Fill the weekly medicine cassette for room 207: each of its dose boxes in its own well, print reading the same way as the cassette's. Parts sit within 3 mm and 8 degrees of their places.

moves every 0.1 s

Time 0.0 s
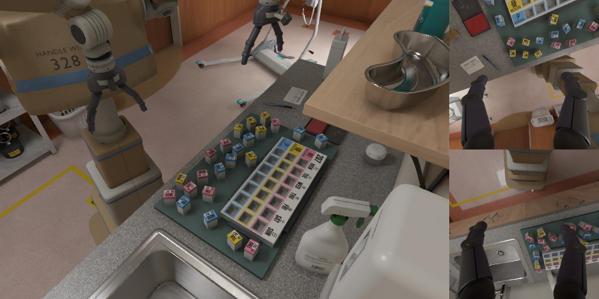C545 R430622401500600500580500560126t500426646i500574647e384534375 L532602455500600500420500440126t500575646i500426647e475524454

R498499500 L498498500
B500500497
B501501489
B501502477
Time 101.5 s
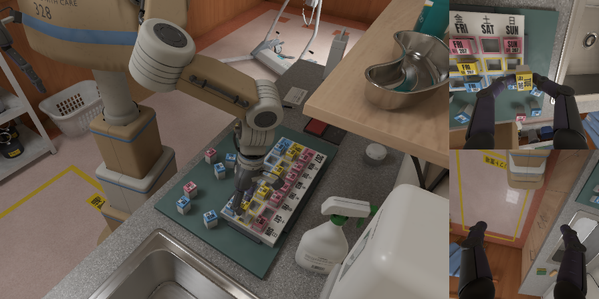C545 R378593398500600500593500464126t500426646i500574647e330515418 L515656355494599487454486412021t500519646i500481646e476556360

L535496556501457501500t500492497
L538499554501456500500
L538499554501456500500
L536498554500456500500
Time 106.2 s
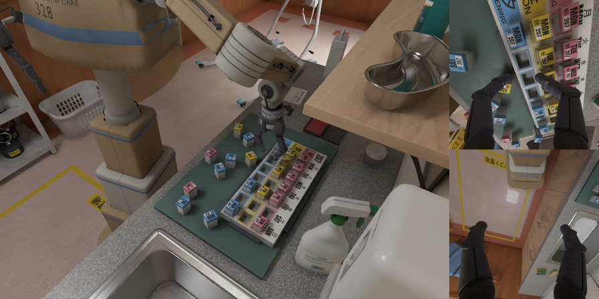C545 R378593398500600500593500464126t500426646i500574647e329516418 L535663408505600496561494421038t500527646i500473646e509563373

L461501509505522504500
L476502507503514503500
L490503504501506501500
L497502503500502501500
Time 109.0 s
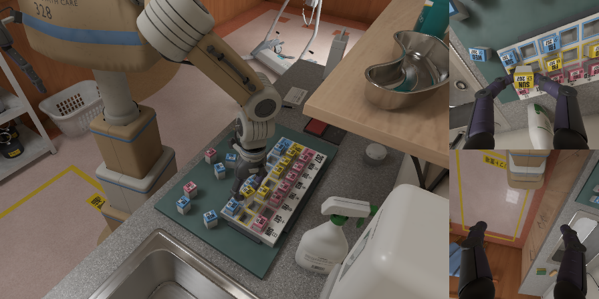C545 R378593397500600500593500464126t500426646i500574647e330515418 L517656360500600500574500567027t500522645i500478646e482542361

L497515481499477500500e500516499
L498516492500488500500e497522498
L498513499500495500500e497520499
L498506501
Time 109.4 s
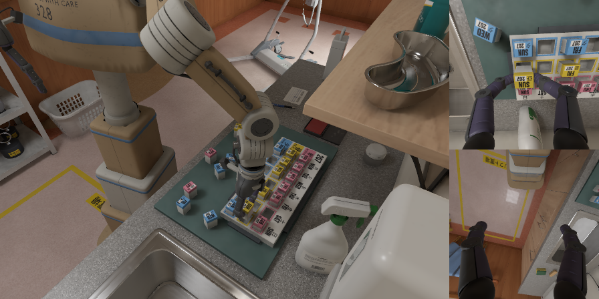C545 R378593397500600500593500464126t500426646i500574647e330516418 L516662355500600501558499582027t500522645i500478646e482549361

L499501502
hold
hold
hold
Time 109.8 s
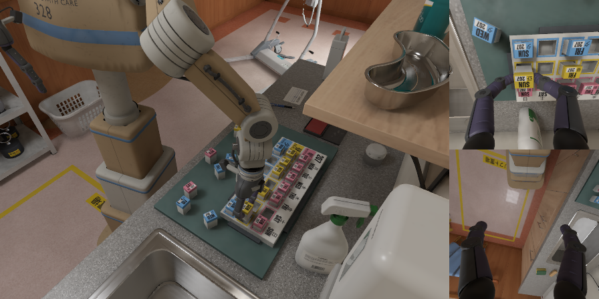C545 R378593397500600500593500464126t500426646i500574647e329516418 L516663355500600500558500582027t500522645i500478646e482550361

hold
L500502501
L500506502e500512500
L500507502e498515500
L499507501e495513501
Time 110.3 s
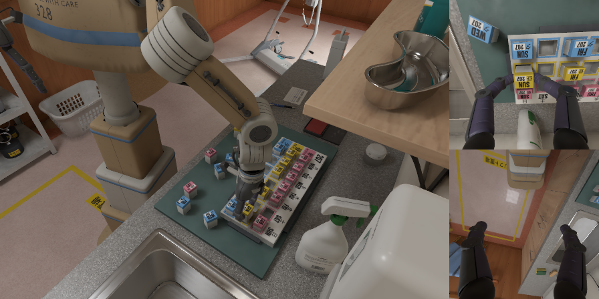C545 R378593398500600500593500464126t500426646i500574647e330516418 L517666355500600501558500582027t500522645i500478646e481553361

L499509501e497517501
L499512502e497521502
L499508502
L499501501
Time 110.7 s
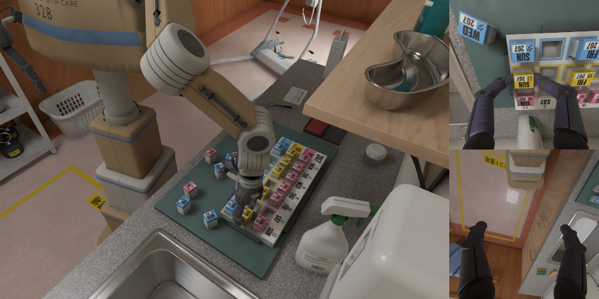C545 R378592397500600500593500464126t500426646i500574647e330516418 L516670355500600501558500582027t500522645i500478646e480559361

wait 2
Lt500496499i500506498
L499498501t500501500i500501500
Lt500502500i500498500
L499496501t500504500i500496500
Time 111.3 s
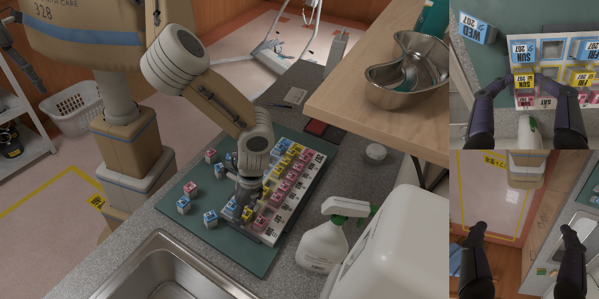C545 R378593397500600500593500464126t500426646i500574647e330516418 L516670355500600500558500582030t500524646i500477646e480559361

L499490501i500496500
L499485501
L499482501t500502500i500498500
L497482502i500498500
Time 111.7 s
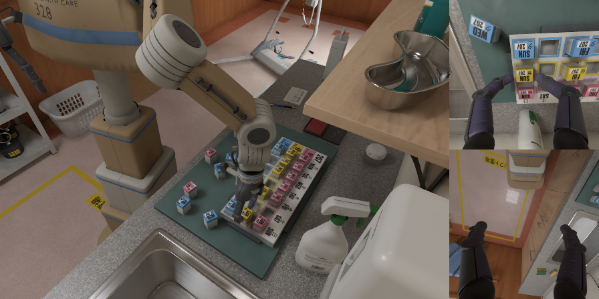C545 R378593397500600500593500464126t500426646i500574647e330516418 L516664355500600500558500582037t500527646i500473646e479555360

L489488501500505500500
L479495500500512500500
L465498499500520500500e464505499
L454499499500526500500e451510502
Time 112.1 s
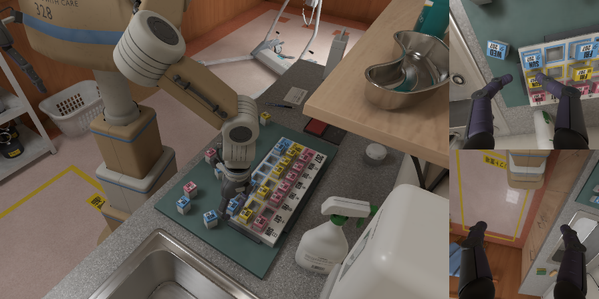C545 R378593397500600500593500464126t500426646i500574647e330516418 L506663354500600500573500568039t500528646i500472646e470554360

L452500500500526500500e450508505
L461501500500521500500
L477502501500513500500
L490503501500506500500e490508503
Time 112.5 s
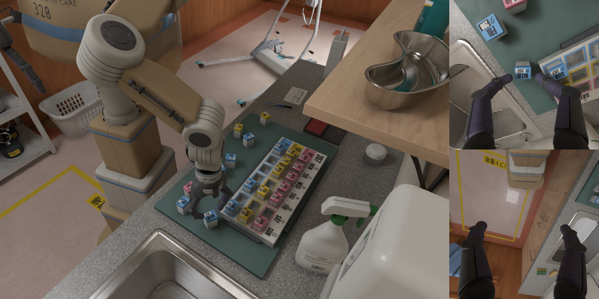C545 R378593398500600500593500464126t500426646i500574647e330515418 L492664354501600500588499547039t500528646i500472646e454556362

Le495506502
L499500501
hold
hold
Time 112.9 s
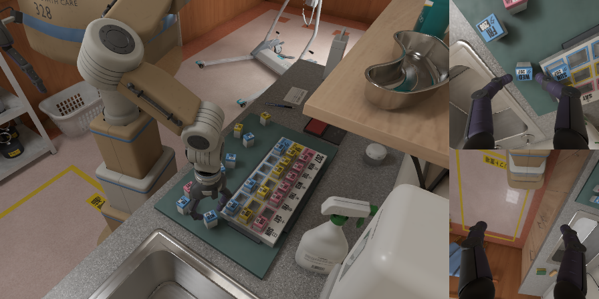C545 R378593397500600500593500464126t500426646i500574647e330515418 L492665353500600500588500547039t500528646i500472646e452558362

L499507502t500496500i500504500
L500516502e504518502
L501516501t500496500i500504500e501521504
L500510501t500496500i500504500e499516504
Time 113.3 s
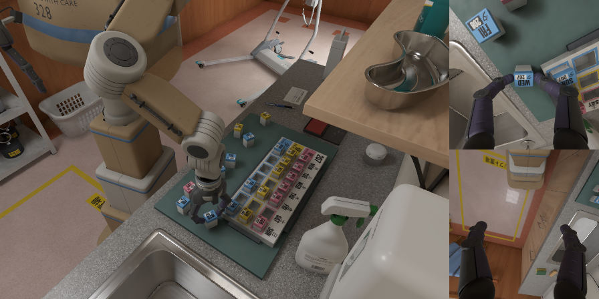C545 R378593397500600500593500464126t500426646i500574647e330516418 L492670353500600501588499547031t500524646i500476646e453563363

Lt500496500i500504500e499508502
Lt500501500i500504500
L499492502t500498499i500504499
L499483502t500494498i500508497
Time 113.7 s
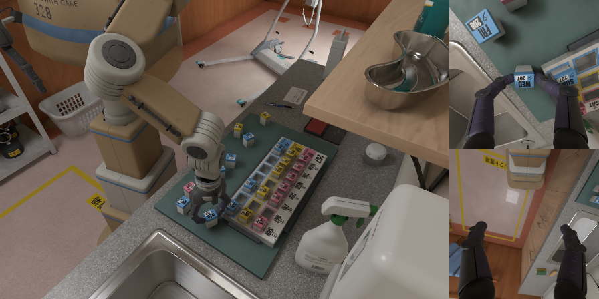C545 R378593397500600500593500464126t500426646i500574647e330516418 L492669354500600500588500547029t500523646i500478646e452564364

L500470502t500490497i500511496
L502461504
L510466512500497500500i500511497
L519479523500494500500i500512497
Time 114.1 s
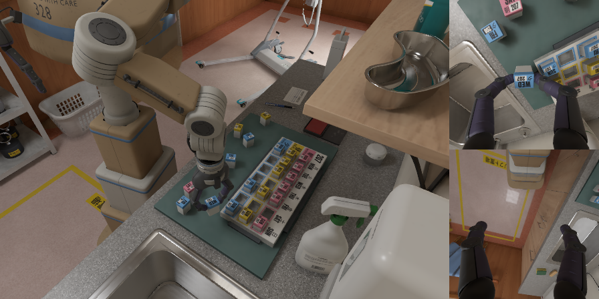C545 R378593398500600500593500464126t500426646i500574647e330516418 L495656357501600500587500549027t500522645i500478646e451555363

L530490535500490501500
L537496543500488501500
L542498548501486500500
L542498548501486500500
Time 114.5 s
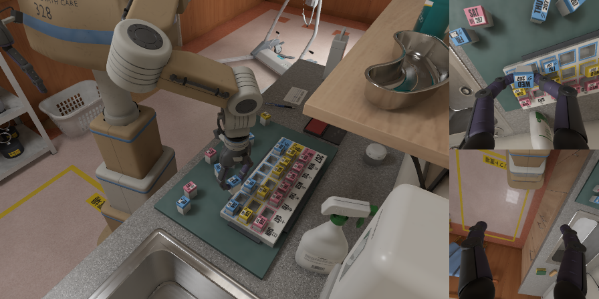C545 R378593397500600500593500464126t500426646i500574647e330516418 L511655374500600500577500564027t500522645i500478646e465557360

L542498550500486500500e558506503
L541498549500487500500e560504508
L541499548501487500500
L538500544501488499500
